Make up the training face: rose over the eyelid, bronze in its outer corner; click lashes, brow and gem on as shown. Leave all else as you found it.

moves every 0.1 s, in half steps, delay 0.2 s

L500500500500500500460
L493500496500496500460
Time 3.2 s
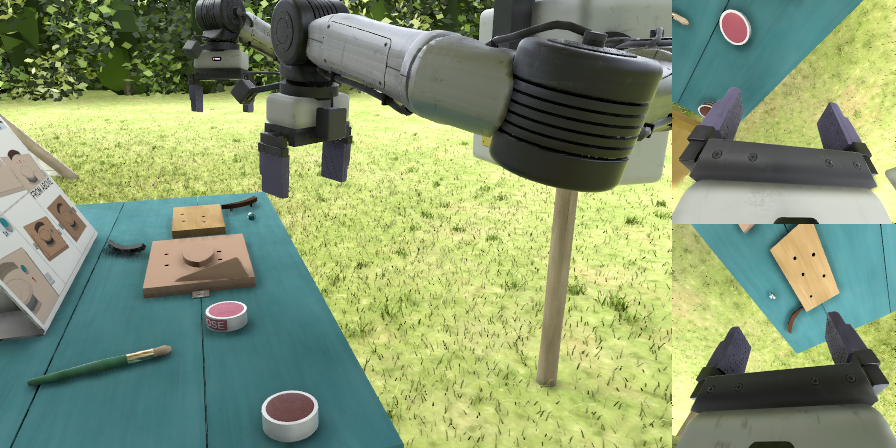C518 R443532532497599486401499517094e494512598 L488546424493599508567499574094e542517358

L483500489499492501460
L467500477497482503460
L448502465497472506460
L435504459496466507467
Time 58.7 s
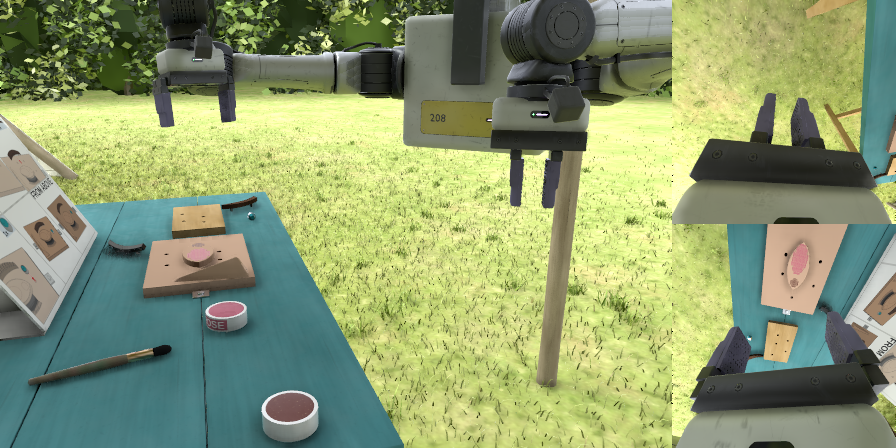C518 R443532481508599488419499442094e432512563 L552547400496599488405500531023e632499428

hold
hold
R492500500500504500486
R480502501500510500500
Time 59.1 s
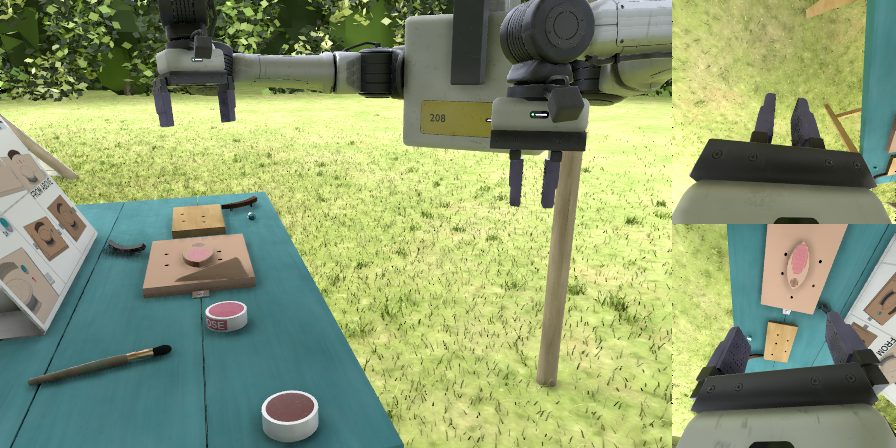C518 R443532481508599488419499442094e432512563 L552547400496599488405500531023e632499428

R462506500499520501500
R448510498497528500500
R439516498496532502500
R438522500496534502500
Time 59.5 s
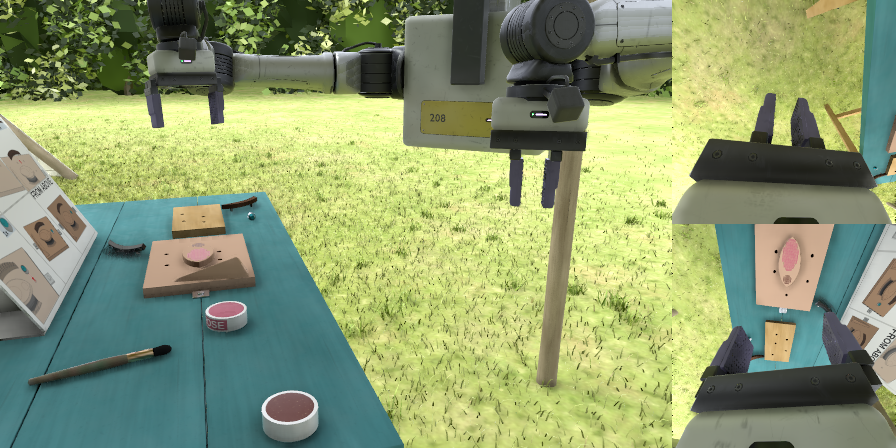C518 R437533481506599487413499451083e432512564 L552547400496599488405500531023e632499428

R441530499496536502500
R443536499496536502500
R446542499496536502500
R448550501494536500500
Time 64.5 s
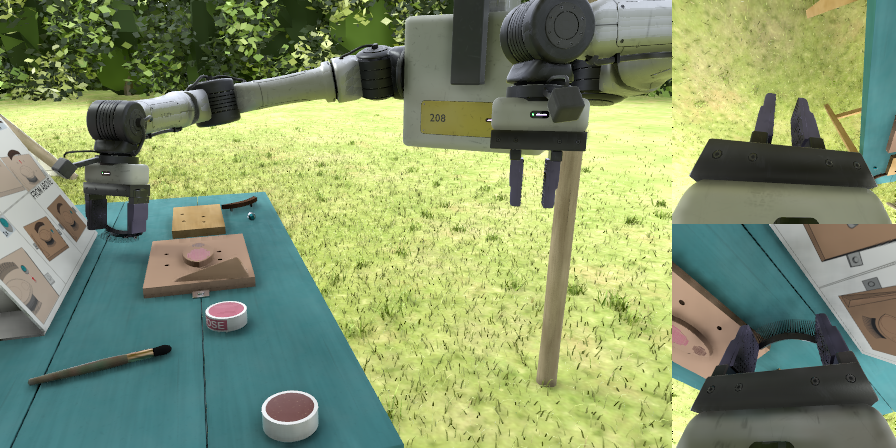C518 R404575481494598481405500532071e432529567 L552547400496599488405500531023e632499428

R500492500505432513500
R500500500506414517500
R500500500506410517500
R500500500506412517500
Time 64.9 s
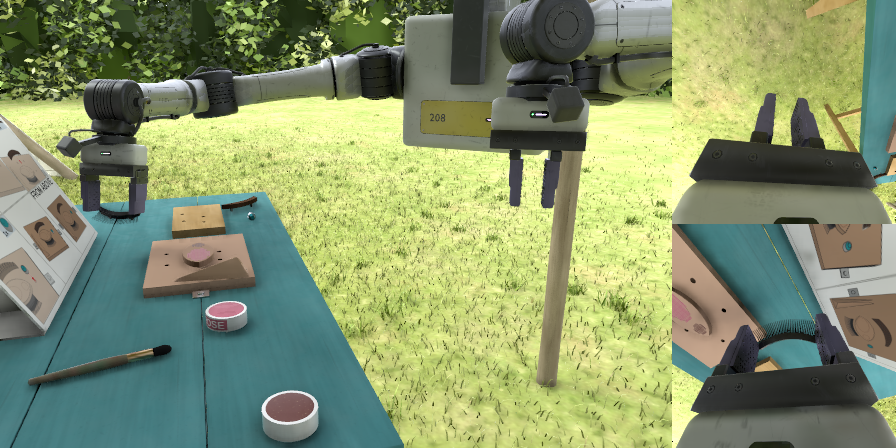C518 R404569481494598481400495508071e432526567 L552547400496599488405500531023e632499428

R500500500505412518500
R500500500505410518500
R499500501506410517500
R500500500506410517500
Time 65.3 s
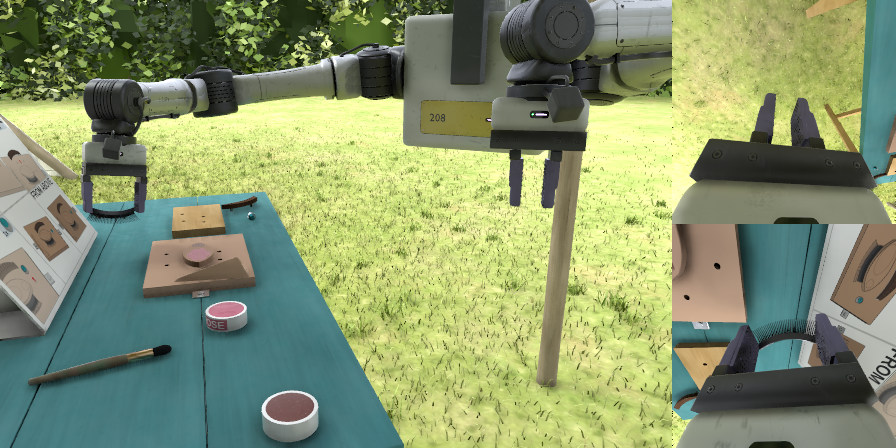C518 R404568481493598481418484445071e432525567 L552547400496599488405500531023e632499428

R503500500506416514500
R510498498506446505500
R517496497504476496500
R534494490506486484500
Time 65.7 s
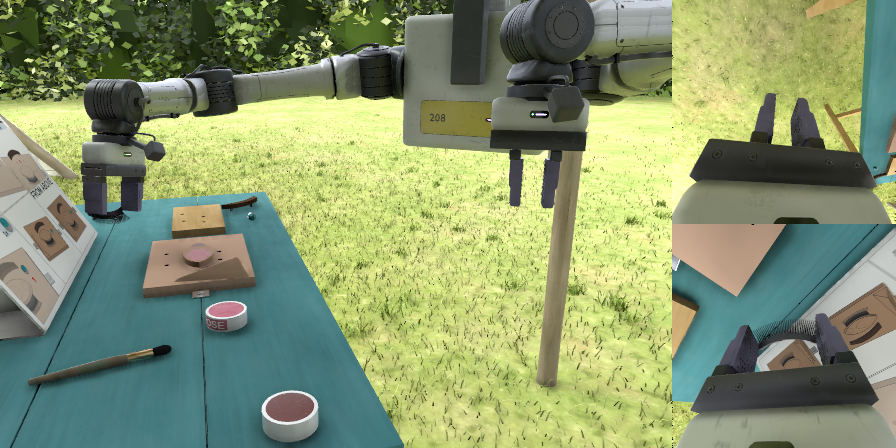C518 R404568481494598481470480407071e432525567 L552547400496599488405500531023e632499428

R549492488509484476500
R557490485512482470500
R560492485510482468500
R560494485509482467500
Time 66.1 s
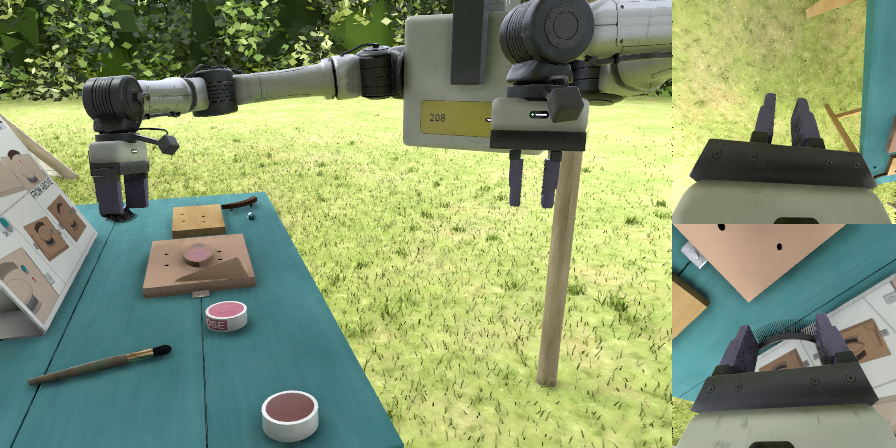C518 R411567479506599486484487402071e432525564 L552547401496599488405500531023e632499428

R562496486509482467500
R562498486509482467500
R560500485509482467500
R559500486507482466500
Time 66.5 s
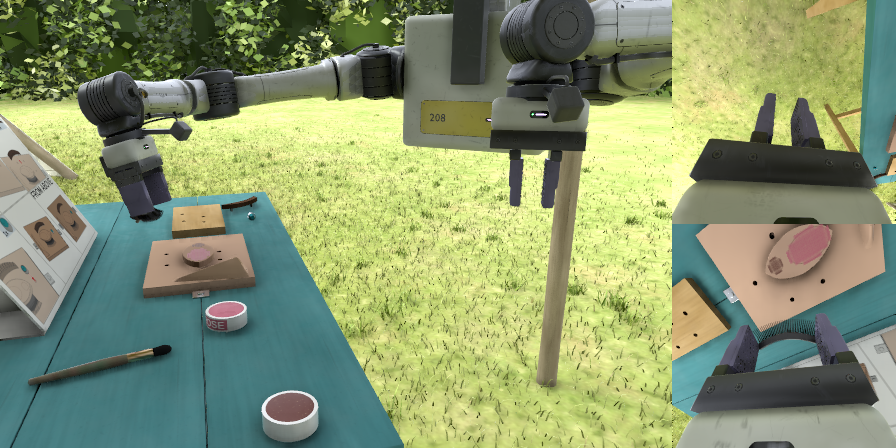C518 R423566476530595495495496400071e434526556 L552547400496599488405500531023e632499428

R559502486507482466500
R559506486507482466500
R559508486504482466500
R556508487503484467500e519518465
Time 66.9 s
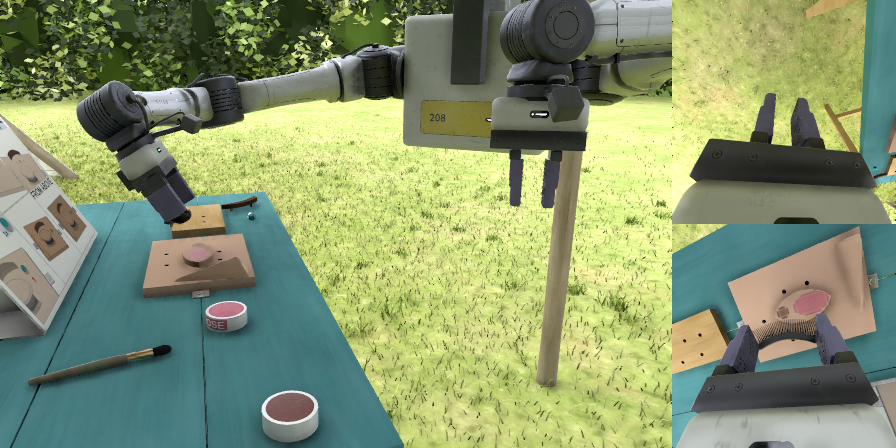C518 R436566473553585505508501400071e438530548 L552547400496599488405500531023e632499428

R549508488504486469500
R536508490503490476500
R524506495501494484500
R513502498
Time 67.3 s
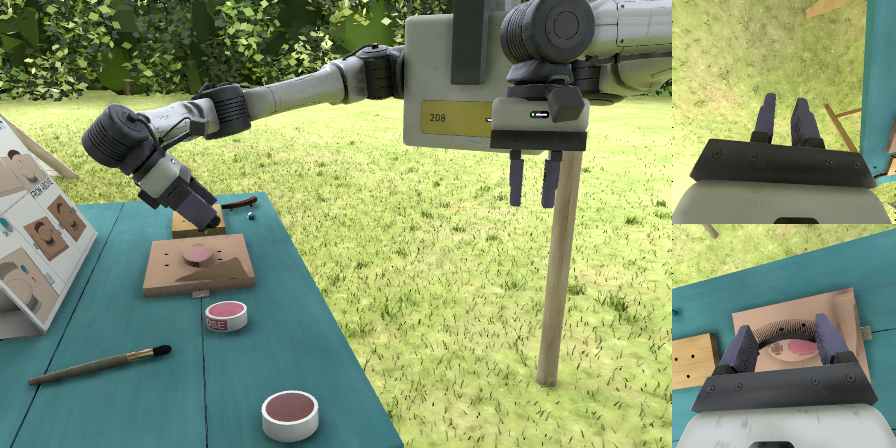C518 R448567470570569515520501402071e442534540 L552547400496599488405500531023e632499428

R503500500
hold
hold
hold
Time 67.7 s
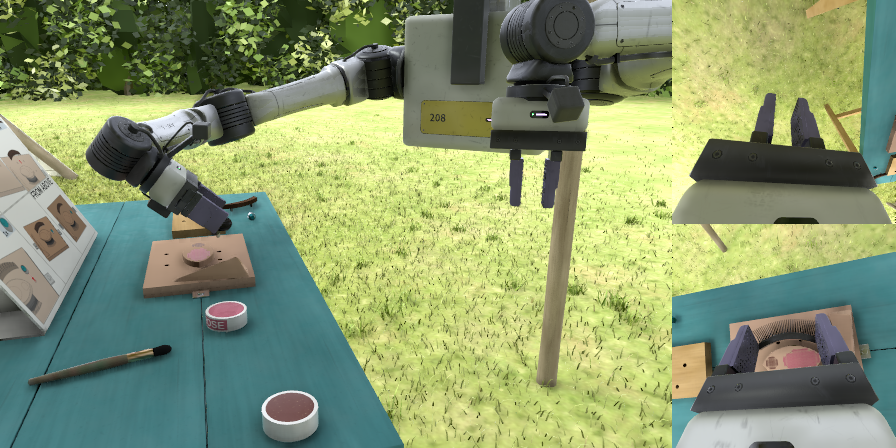C518 R451568469575564517523500403071e443536539 L552547400496599488405500531023e632499428

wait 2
R500512500
R500526500500498503500
R501542501
R503546500499498504500
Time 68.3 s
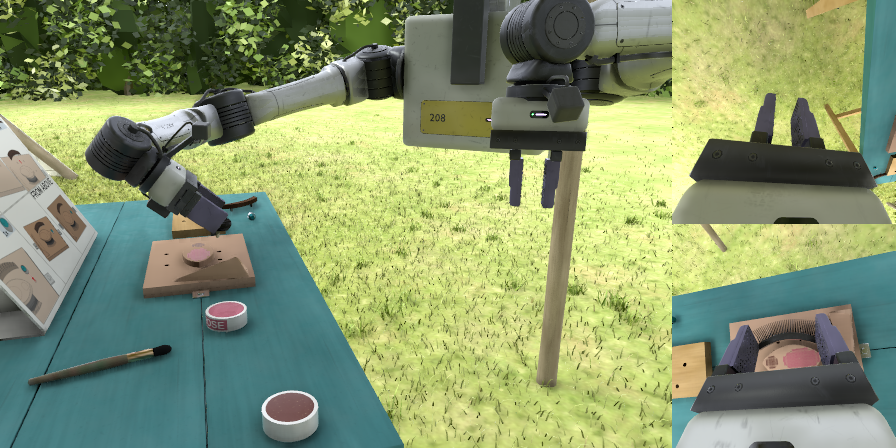C518 R451569469574565517523500403071e443536539 L552547400496599488405500531023e632499428

R501538501
R500522500
R499512499
hold
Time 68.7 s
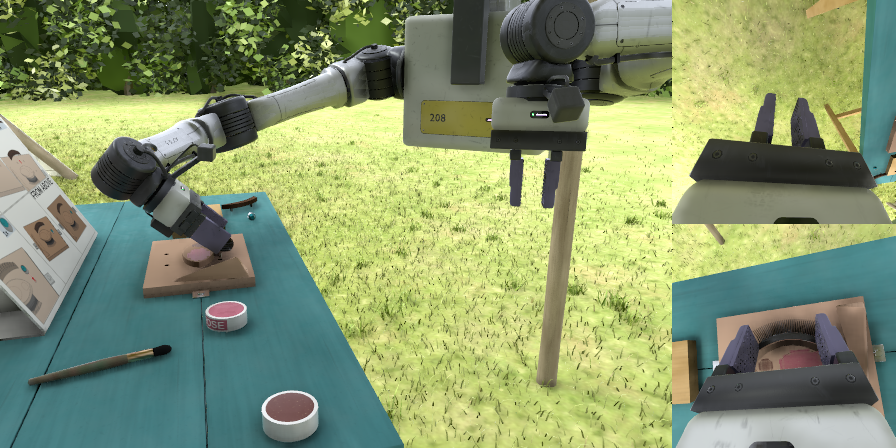C518 R451577469573566518524500403071e444539538 L552547400496599488405500531023e632499428

R500500500
hold
hold
R500502500
